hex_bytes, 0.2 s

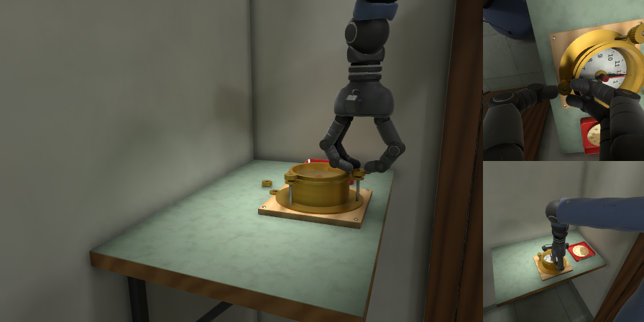R 233 197 701, 0 100 1, -80 0 60, 15, tips 0 -19 159, 15 20 161, -15 15 161. Base. Camera 279, -1 23 97, 100 3 0

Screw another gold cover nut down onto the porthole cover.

7FE7F87E68018045DDD898007D080080082D7FF800830801800800800
